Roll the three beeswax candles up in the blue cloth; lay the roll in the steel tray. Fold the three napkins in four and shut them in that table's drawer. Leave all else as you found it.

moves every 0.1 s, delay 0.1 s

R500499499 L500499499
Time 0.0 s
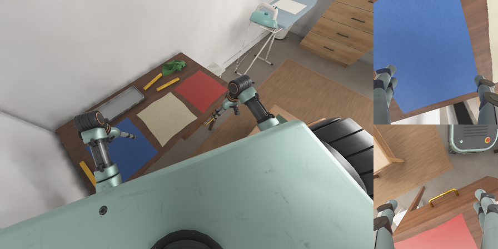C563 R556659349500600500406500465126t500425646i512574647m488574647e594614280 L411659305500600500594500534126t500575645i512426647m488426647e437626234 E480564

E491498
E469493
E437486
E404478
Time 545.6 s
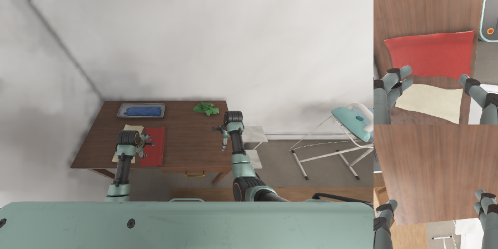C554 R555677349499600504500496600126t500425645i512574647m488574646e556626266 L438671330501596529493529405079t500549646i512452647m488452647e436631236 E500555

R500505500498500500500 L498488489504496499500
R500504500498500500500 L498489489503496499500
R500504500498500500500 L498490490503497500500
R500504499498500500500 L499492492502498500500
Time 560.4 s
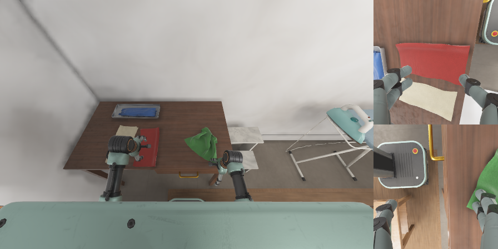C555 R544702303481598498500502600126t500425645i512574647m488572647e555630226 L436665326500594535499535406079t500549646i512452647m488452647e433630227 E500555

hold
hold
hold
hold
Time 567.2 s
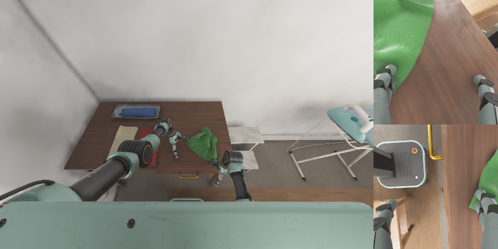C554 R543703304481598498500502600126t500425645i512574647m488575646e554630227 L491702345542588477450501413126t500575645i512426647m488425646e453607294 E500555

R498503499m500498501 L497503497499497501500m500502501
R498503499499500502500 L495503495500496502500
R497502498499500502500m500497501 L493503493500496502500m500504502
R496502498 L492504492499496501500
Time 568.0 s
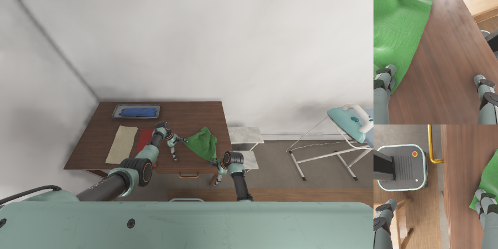C554 R541703303477597499500501600126t500425645i512574647m488575646e554630226 L486703340541589482458501409126t500575645i512426647m488422645e451619278 E500555

R495502497499499502500 L488505486498497501500
R495502498 L488505486498497502500m500511504
R495502498499500501500m500495502 L488506485498497502500m500512504
R494502497499500501500 L488506484498497502500m500513505
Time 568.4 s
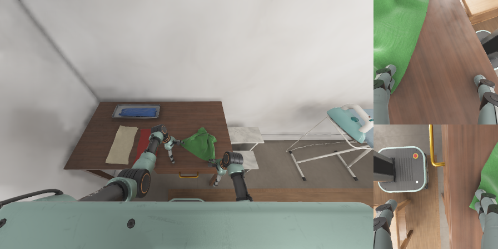C554 R540703303476597499499501600126t500425645i512574647m488575646e553630226 L482703336541590485462502408126t500575645i512426647m488422645e450624270 E500555

R494502497499500502500 L488506484498497502500m500513505
R494502497 L489506485497497502500m500514505
R495502498499500501500 L490506485497497502500m500514505
R495502498499500501500m500495502 L491506484497497502500m500515505
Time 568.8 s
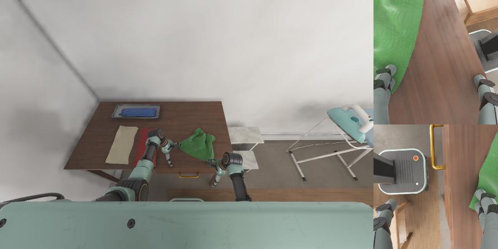C554 R538703302474596499500501600126t500425645i512574647m488574646e552630226 L478703331540591488466503406126t500575645i512426647m488423645e449627263 E500555

R495501498 L492506484497497501500m500515506
R495502498499500502500 L493506485497496501500m500516506
R495502498 L494505485496496502500
R496502498499500501500 L494505484496496502500m500517505
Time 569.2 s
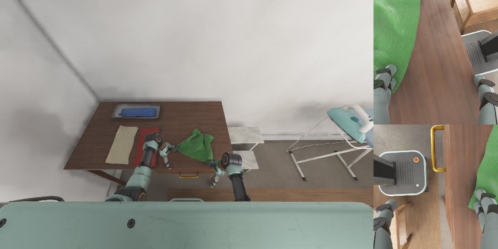C554 R537702302472596500500500600126t500425645i512574647m488573647e552630225 L476703326540591490471503404126t500575645i512426647m488424646e448629256 E500555

R496502498499500501500 L495506484497495501500
R496502498499500502500 L494506483497495501500m500516505
R496502498 L494505482496495502500
R496502498m500497501 L495505482496495502500
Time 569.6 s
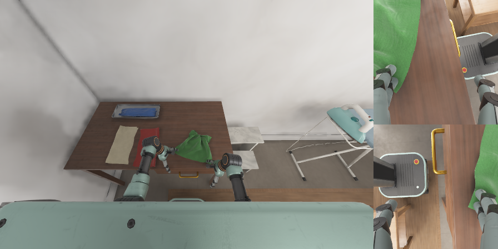C554 R535702302470595500500500600126t500425645i512574647m488573647e552630225 L474703320540591493478503403126t500575645i512426647m488427647e448630248 E500555

R495502497499500501500 L496505482496496501500m500513504
R496502497499500502500 L495505482496496501500
R496502498 L495505482497495501500m500512504
R496502498499499501500 L496505482497495502500m500511504
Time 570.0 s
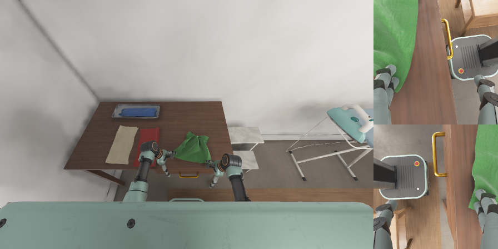C554 R534702301468595500500500600126t500425645i512574647m488573647e552629224 L473702315539592495483502401126t500575645i512426647m488429647e448630240 E500555

R496502497 L496505482497496501500
R496502497499500501500 L496505483497496501500m500510503
R496502498499500502500 L496505483497496501500
R496502498m500498501 L496505484497496501500m500509503
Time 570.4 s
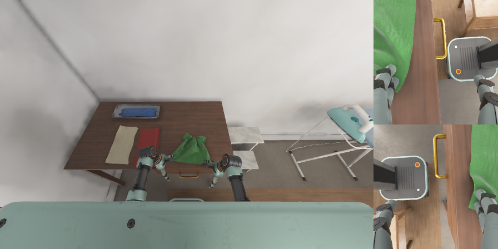C554 R533702300467594500500500600126t500425645i512574647m488573647e551629224 L472702309538592498490502401126t500575645i512426647m488428648e448630233 E500555

R497502498499500501500 L497505485497497501500
R497502498 L497504485497497501500m500508503
R497502498499500501500 L497504486497496500500m500508503
R496502498m500497501 L497505487497497500500
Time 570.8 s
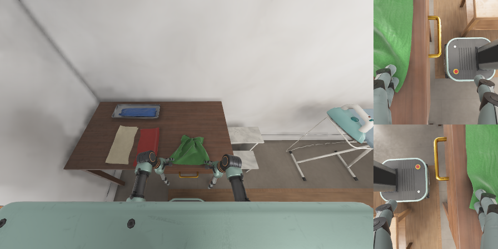C554 R532702300465594499500501600126t500425645i512574647m488574647e551629223 L471702303538593500496502400126t500575645i512426647m488428647e448629227 E500555

L497505488497497501500m500508502
R497502499499500501500 L498504489
L498504490498498500500
Lm500507502
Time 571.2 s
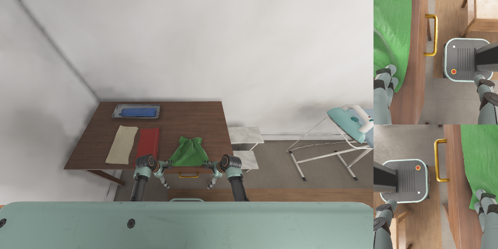C554 R531702300464593499500501600126t500425645i512574647m488574646e551629223 L471702300537593501498501400126t500575645i512426647m488428647e448629223 E500555

hold
Lm500506502
Rm500496501
R499502499500500500500t500503501i500499501m500497501 Lt500498500i500501500m500503501
R498500499501500500500t500508503i500494502m500494502 L499502498499500500500t500493503i500505502m500505502
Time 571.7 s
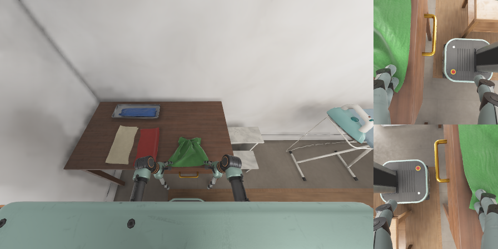C554 R531702300464593500500500600126t500425645i512574647m488574646e551629223 L470702299537593501499501400126t500574646i512426647m488428647e448629222 E500555

R498498500502500500500t500504500i500495500m500495500 L499500499501500500500t500495500i500505500m500504500
R499497502504500500500t500504501i500497501m500497501 L499499501503500500500
R499498502505500499500t500498499i500502499m500501499 L499499502504499500500i500502499m500502499
R499501502505500499500t500499500i500501500m500501500 L499501502504499500500t500498499i500503499m500502499
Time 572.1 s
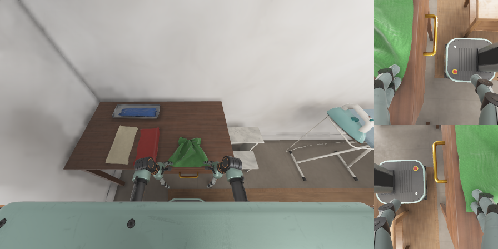C554 R531701300465593506500494600123t500430646i512570648m488570647e550629220 L470702300537593506500506400120t500569646i512432647m488433647e449628220 E500555

R499503502505500499500t500505501i500496501m500496501 L499503502505500500500t500497501i500502501m500502501
R499504502506500500500t500504499i500497499m500496499 L499504502506500501500t500499500i500501500m500501500
R498504502507500500500i500492499m500497499 L499504502507500501500t500497500i500504500m500504500
R499504502507500499500t500502499i500499499m500498499 L499504502507500500500t500497499i500503499m500503499
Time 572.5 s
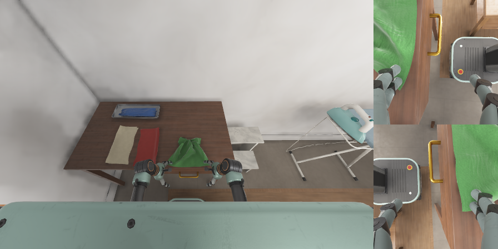C554 R531702302465593514500485599114t500434646i512564647m488566647e550628217 L470703301536592514500516401112t500566646i512436647m488436647e449627217 E500555

R499504503507501499500i500497499m500496499 L499505502507500500500t500497499i500503499m500503499
R498504503508501499500t500503500i500496500m500495500 L499505502508500500500t500497500i500504500m500504500
R498505503508500499500t500503500i500496500m500495500 L499504503508500500500t500492500i500505500m500505500
R499504503508500499500t500503500i500496500m500495500 L499504503508499500500t500497500i500505500m500505500
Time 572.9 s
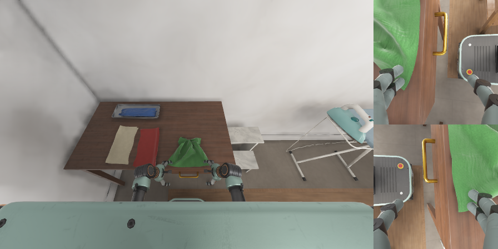C554 R531704304467591525500473596106t500437646i512561647m488560647e549627214 L470704303536590525500527404102t500560646i512441647m488441647e449626214 E500555

R499504502509500500500t500503500i500496500m500495500 L499505503508499500500t500492500i500505500m500505500
R499504503509500500500t500503500i500496500m500495500 L500504503509500501500t500499500i500505500m500505500
R499504503508500499500t500508500i500496500m500495500 L499504502509500501500t500493500i500505500m500505500
R499504503508501499500t500503500i500496500m500496500 L499504502508500500500t500499500i500505500m500505500
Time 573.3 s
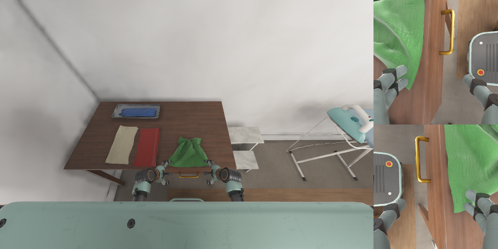C554 R531705305467587536500461592095t500443646i512556647m488554646e549625211 L470705305535586537500539408091t500554646i512446647m488447647e450625211 E500555

R499503503509501499500t500507500i500496500m500495500 L499504503508500500500t500493500i500505500m500505500
R499503504509500499500t500501500i500496500m500496500 L499504503508499500500t500499500i500505500m500505500
R499503503508500499500t500507500i500495500m500495500 L499503503508499500500t500492500i500505500m500505500
R499503503508500499500t500502500i500495500m500496500 L499502503508500500500t500498500i500505500m500505500
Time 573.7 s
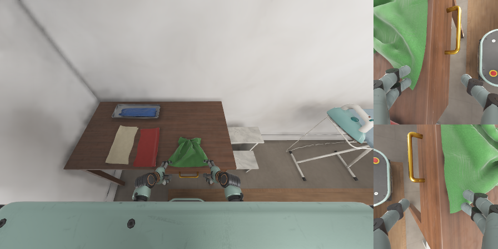C554 R531706307468583546500451587087t500447646i512552647m488550646e548624208 L470706306534582546501548412082t500551646i512451647m488452647e450624208 E500555

R499502504508500500500t500504500i500495500m500495500 L499502503508500501500t500492500i500505500m500505500
R498502504507500500500i500495500 L499503503508500501500t500499500i500505500m500505500
R499502503507501499500t500503500i500495500m500495500 L499502503508500500500t500492500i500505500m500505500
R499502503507501499500t500503500i500495500 L499502503507500500500t500499500i500505500m500505500
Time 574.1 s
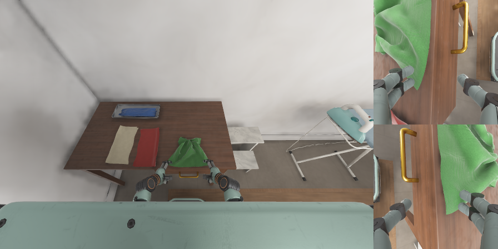C554 R531706309469576557500441580077t500451646i512545647m488544646e548624207 L470706308533576556500560420069t500544646i512458647m488458647e450624207 E500555

R499502503507500499500t500508500i500495500m500495500 L499502503506500500500t500492500i500505500m500505500
R499503503506500500500t500503500i500495500 L499503503506500500500t500496500i500505500m500505500
R499504503505500500500t500503500 L499505503506500500500t500496500i500504500m500504500
R499505503505500499500t500503500 L500505502505499500500t500497500i500503500m500503500
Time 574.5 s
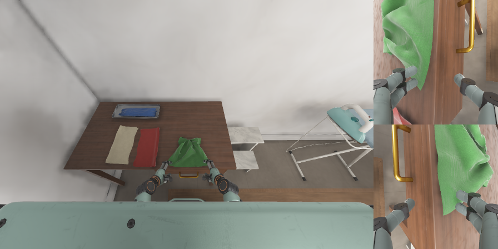C554 R531707311470572562500434575068t500455646i512541647m488541646e548624207 L470707309533571562500566425060t500539646i512462647m488463647e449624207 E500555

R499505502505500499500t500504500i500497500m500496500 L499505502504499500500t500492498i500506499m500506499
R499505501504500500500t500501500i500499500m500499500 L499505501504500500500t500498500i500501500m500501500
R500505500503500500500t500501500 L499505500503500500500
Ri500501500m500501500
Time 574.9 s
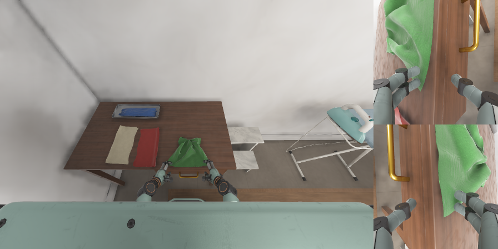C554 R531709312470568567500430571064t500458646i512539647m488539646e549624208 L470708310532568566500570429053t500536645i512465646m488465646e449624207 E500555

hold
R499501500 Lm500499500
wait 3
R498502500
hold
R498501500
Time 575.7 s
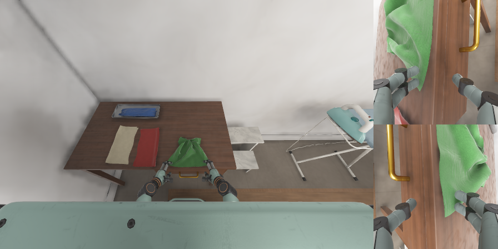C554 R530709312470568567500430571064t500458646i512540647m488539646e548624208 L470708310532567566500570429055t500537646i512464647m488464646e449624207 E500555

hold
hold
R500502499t500502500i500498500m500499500 L500502500t500501500i500499500m500499500
R501502498t500504499i500497500m500497500 L500502501
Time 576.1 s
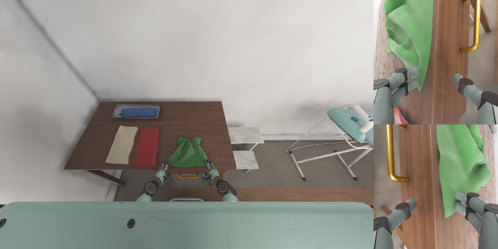C554 R530709312470568567500430571063t500459646i512539647m488539646e548624208 L470709310532568566500570429056t500537646i512464647m488464646e449624207 E500555

R502502498500501500500t500502500i500498500m500499500 L500502502500501500500
R502501497t500506499i500495499m500495499 L501502502i500499500
R502501497t500499500i500501500m500500501
Rt500499500i500501500m500501500 L500501501
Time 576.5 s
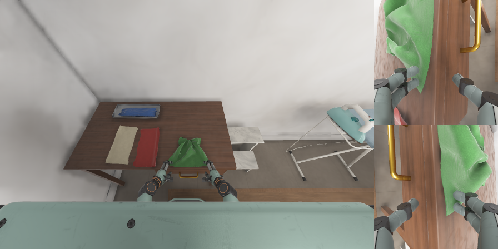C554 R531709311471568567500430571056t500463645i512536646m488536646e549624207 L471709311533568566500570428057t500537646i512464646m488464646e449624208 E500555

R500502499
hold
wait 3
R499502500
L500503499
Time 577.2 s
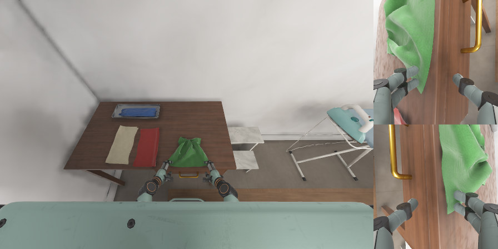C554 R532709311471568567500430571060t500461645i512538646m488538646e549624207 L471708311533568566500570429057t500537646i512463646m488464646e449624208 E500555

R499503499
R499503499
R499503500
R499503499501500499500t500502500i500498500m500498500 L499502500t500497500i500502500m500502500
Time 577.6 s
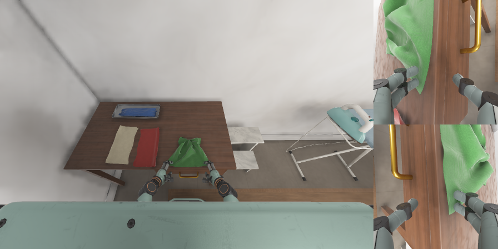C554 R532710311471568567500430571060t500461645i512538646m488539646e549624207 L471709311533568566500570428057t500537646i512463646m488464646e449624208 E500555

R499504499503500499500t500506500i500495500m500495500 L499502499501499500500t500493499i500505500m500505500
R499503498503500500500t500504500i500496500 L499502498502499500500t500499500i500501500m500501500
R499502497503500500500 L500502497503500500500t500495499i500504499m500504499
R499502496502500500500t500503500i500497500m500495500 L500502497503500500500t500498500i500503500m500503500
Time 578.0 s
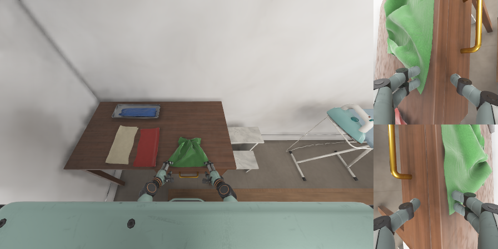C554 R531710310471565571500426568053t500465645i512534647m488537646e549624207 L471709311532565568500572431048t500533645i512467646m488467646e450624208 E500555

R499501497502500500500i500497500 L499502497503500500500t500497500i500502500m500502500
R499501498503500500500t500504500i500495500m500495500 L499501497503500500500t500494499i500505500m500504500
R499501498503500500500t500503500m500495500 L499501497503500500500t500500501i500500501m500500501
R499500497503500500500t500504500i500495500m500495500 L499501497503500500500t500497500i500503500m500503500
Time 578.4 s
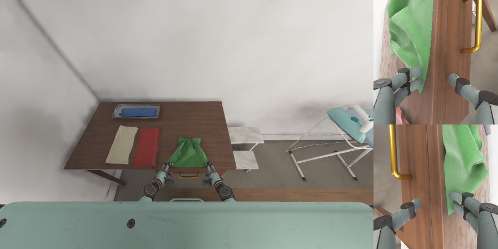C554 R531710309471562573500424565046t500469646i512530647m488535647e549623206 L471709310532563571500575434042t500529645i512470646m488469646e450623207 E500555

R500500497503500500500m500495500 L499501497503500500500i500503500m500503500
R500501498502500500500t500505500i500495500m500495500 L499501498503500500500t500495500i500505500m500505500
R499501498502500500500m500495500 L499501498503500500500i500505500m500505500
R499501498503500500500t500505500i500495500m500495500 L500501497503500500500t500496500i500505500m500505500
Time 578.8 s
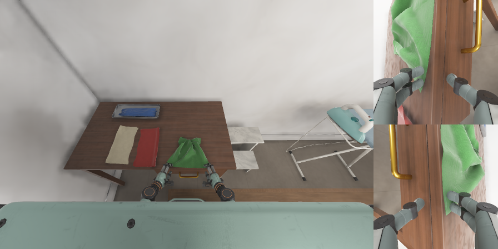C554 R531709308471559575500421562036t500474645i512525647m488530647e549623205 L471708309532559574500578437033t500525645i512475647m488474647e450623206 E500555

R499501497503500500500m500495500 L500501497503500500500t500497500i500505500m500505500
R499501497503500500500t500504500i500495500m500495500 L499501497503500499500t500496500i500505500m500505500
R499500497503500500500t500503500m500494500 L499501497503500499500t500499500i500501500m500502500
R499500498503500500500t500504500i500495500m500494500 L499501497503500500500t500496499i500503499m500503499
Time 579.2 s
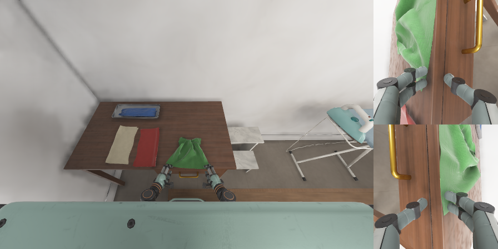C554 R531709307471556578500419558028t500478645i512521647m488526647e549623204 L471707308532556576500580440026t500522645i512479647m488479647e449623205 E500555

R499501498m500494500 L499501498503500500500t500497500i500503500m500503500
R499501498502500499500t500505500i500495500m500494500 L500500498503500500500t500496500i500504500m500504500
R499500498m500493499 L500500498t500497501i500504501m500504501
R499500498501500500500t500505500i500494500m500493499 L499500498501500500500t500496500i500504500m500504500
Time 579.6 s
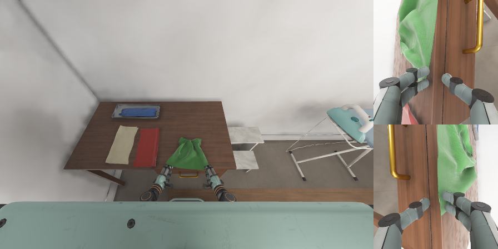C554 R531708307471554579500417556019t500483645i512517647m488521647e549622204 L471707307532554578500582443018t500518645i512482647m488482647e449622204 E500555

Rm500493499 L499500499t500496500i500505500m500505500
R500500499t500504500i500495499m500494499 L499500498t500495500i500505500m500505500
R500500498t500503500m500494499 Lt500496500i500505500m500505500
R499500498t500505500i500494499m500494499 L499501498t500495500i500505500m500505500
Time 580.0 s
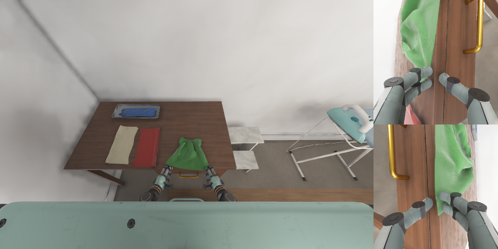C554 R531707306471553580500417556009t500488645i512512647m488516647e549622203 L471706307532553578500583444008t500513645i512488647m488487647e449622203 E500555

R499500498t500505500i500495500m500494500 L499500498t500495500i500505500m500505500
R499500499t500505500i500496500 L500500498t500495500i500505500m500505500
R499501499t500505500i500495500m500494500 Lt500495500i500505500m500505500
Rt500505500i500495500m500493499 Lt500498499i500502499m500502499
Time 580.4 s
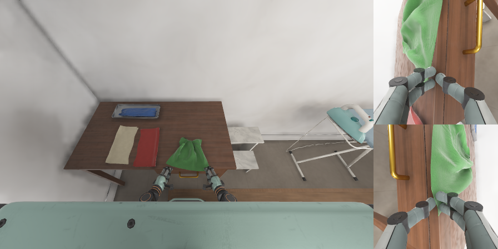C554 R531706306471553580500417556001t500492646i512508647m488513648e549622202 L471705306532553578500583444000t500507645i512493647m488493647e450621203 E500555

Rt500506500i500494500m500492499 L499503500t500494498i500505498m500505498
Rt500506499i500493499m500496499 Lt500496498
R499504500t500507497i500493497m500492497
Rt500512494i500489495m500488495 Lt500499500i500501500m500503500
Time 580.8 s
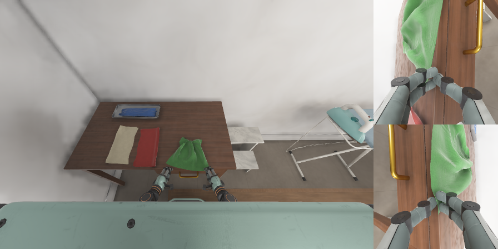C554 R531706306471553580500417556000t500494647i512508649m488512648e549622202 L471705307532553578500583444000t500504644i512495646m488494646e450622203 E500555

Rt500516492i500486494m500485494 Lm500503499
Ri500486494m500485494
Li500502499
Lt500499499
L499501499t500500499i500501499m500502499
L499499497t500503500i500498500m500500499
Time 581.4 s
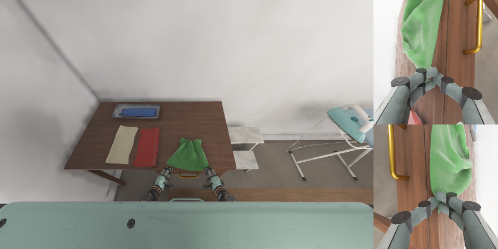C554 R531706306471553580500417555000t500495647i512508648m488512648e549622202 L471705306532553578500583444000t500505645i512495646m488494647e450621203 E500555

L499498497500501499500t500508501i500493501m500494500
L499498498t500509501i500492501m500492501
L499500500499500500500t500508501i500492501m500492501
L500502502498499500500t500506500i500494500m500494500
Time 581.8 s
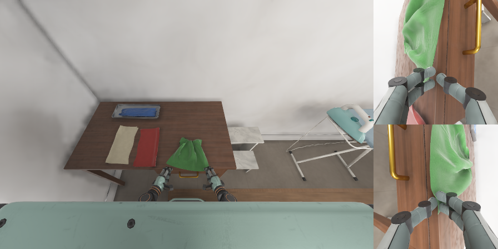C554 R531706306471553580500417555000t500495647i512508648m488512648e549622202 L471704305533553578500583443007t500513645i512489647m488489647e450621201 E500555

L500503502497500500500t500506500i500493500m500493500
L499504502497500500500m500495500
L499504502497500500500t500506500i500494500m500494500
L499504502
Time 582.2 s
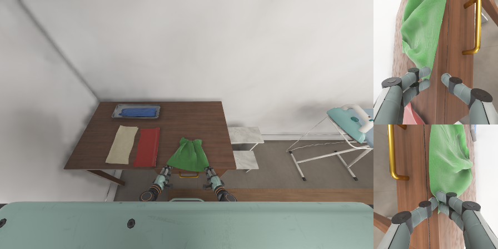C554 R531706306471553580500417555000t500496646i512508648m488512648e549622202 L471704306532557575500580440022t500520646i512481647m488481647e450621202 E500555

L499504502498500500500t500506500i500494500m500494500
L499504502497500499500t500504500i500496500m500496500
L500504503497500499500t500505500i500494500m500494500
L499504503497500500500m500496500
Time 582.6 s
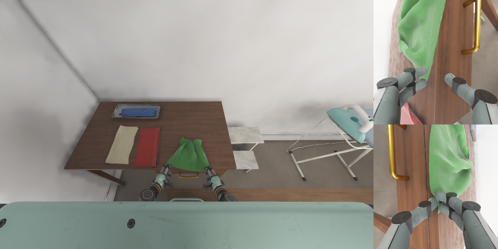C554 R531706306471553580500417555000t500496646i512508648m488512648e549622202 L471705308533560573500577437033t500526646i512476647m488476647e450622203 E500555

L499504502497500500500t500505500i500495500m500495500
L499504502497500500500m500496500
L499503502498500500500t500505500i500495500m500495500
L499503503498500500500t500504500m500496500
